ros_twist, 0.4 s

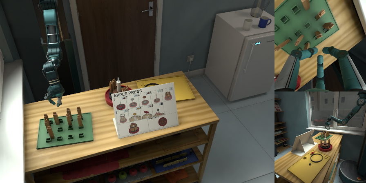R 567 -104 179, -10 -14 -99, -96 -26 13, 17, tips 0 -17 152, 14 8 152, -15 8 152. Base. Camera 1909 -59 1344, -71 26 -65, 35 94 -1

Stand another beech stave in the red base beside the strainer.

twist: {linear: {x: 0.034, y: -0.072, z: -0.032}, angular: {x: -0.02, y: 0.01, z: -0.23}}
gripper: {position: 0.017}
thumb: {thumb_x: 0.000, thumb_y: 0.000, thumb_z: 0.000}
index: {index_x: 0.000, index_y: 0.000, index_z: 0.000}
middle: {middle_x: 0.000, middle_y: 0.000, middle_z: 0.000}
cmd_vel: {linear: {x: 0.000, y: 0.000}, angular: {z: 0.000}}
